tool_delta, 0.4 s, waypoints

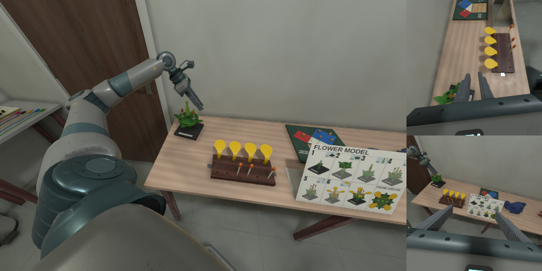R 467 35 -77, 4 62 78, 100 -2 -4, 128. L -15 388 622, 54 84 1, 3 0 -100, 23. Base. Head 39 44. Camera 1515, 0 70 72, 100 0 0

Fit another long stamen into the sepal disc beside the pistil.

R500501500500500500500 L563646593500474500500 B500500500
